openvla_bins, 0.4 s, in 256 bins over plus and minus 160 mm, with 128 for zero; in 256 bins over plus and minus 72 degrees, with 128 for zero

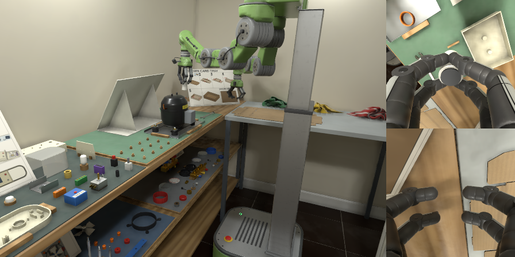R 324 -224 2017, -4 96 26, 85 17 -50, 28, tips 18 -22 131, 18 22 130, -18 22 131, -18 -22 131. L -51 -286 1622, -3 96 28, -58 -25 78, 0, tips 20 4 144, 18 -9 145, -18 -10 146, -18 10 146. Base. Camera 1248, 2 -96 -29

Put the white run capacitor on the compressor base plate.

128 128 127 128 128 128 57 128 128 128 128 128 128 128 128 128 128 128 128 140 179 78 128 128 128 0 128 129 129 128 126 130 128 126 130 128 130 130 128 128 128
